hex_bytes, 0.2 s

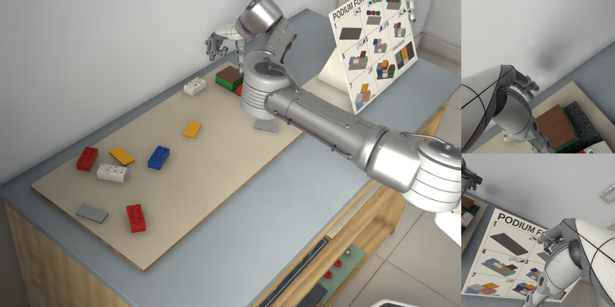R 492 680 1389, 0 100 0, -54 0 84, 104, tips 9 -10 133, 25 112 135, 7 113 135, -11 113 131. L 71 902 1416, 0 100 0, 77 0 -64, 96, tips 9 7 134, 24 -111 135, 5 -100 135, -11 -44 71. Base. Camera 979, 6 66 75, 100 -9 0

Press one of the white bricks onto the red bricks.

8008008008008008000008008008008008008008008008008008008008008008008008008000008008008008067F37FB8117A8805800800800800800800
